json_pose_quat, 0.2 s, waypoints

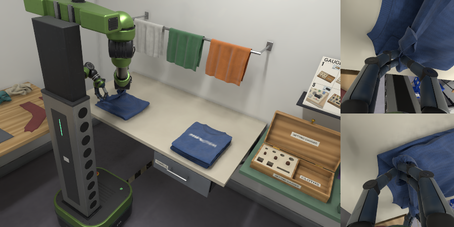R 530 183 872, -1 -14 -99, -25 -96 13, 0, tips 0 -7 146, 12 9 146, -12 10 147. L 329 192 871, -1 -20 -98, 21 -96 19, 1, tips 0 15 144, 12 -3 146, -12 -3 146. Base. Camera -892 -1076 1854, 74 41 -53, 53 -85 8
{"right": {"position": [0.530, 0.183, 0.872], "rotation": [0.068, 0.990, -0.126, 0.003], "gripper": 0.000, "thumb": [0.000, -0.007, 0.146], "index": [0.012, 0.009, 0.146], "middle": [-0.012, 0.010, 0.147]}, "left": {"position": [0.329, 0.192, 0.871], "rotation": [0.098, 0.990, 0.103, -0.016], "gripper": 0.001, "thumb": [0.000, 0.015, 0.144], "index": [0.012, -0.003, 0.146], "middle": [-0.012, -0.003, 0.146]}, "base": [0.000, 0.000, 0.000]}

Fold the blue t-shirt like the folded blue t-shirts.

{"right": {"position": [0.530, 0.195, 0.842], "rotation": [0.070, 0.990, -0.126, 0.006], "thumb": [0.000, 0.013, 0.136], "index": [0.012, -0.004, 0.141], "middle": [-0.012, -0.006, 0.140]}, "left": {"position": [0.329, 0.204, 0.841], "rotation": [0.105, 0.989, 0.105, -0.018], "gripper": 0.000, "thumb": [0.000, -0.001, 0.138], "index": [0.012, 0.010, 0.140], "middle": [-0.012, 0.009, 0.140]}, "base": [0.000, 0.001, 0.000]}
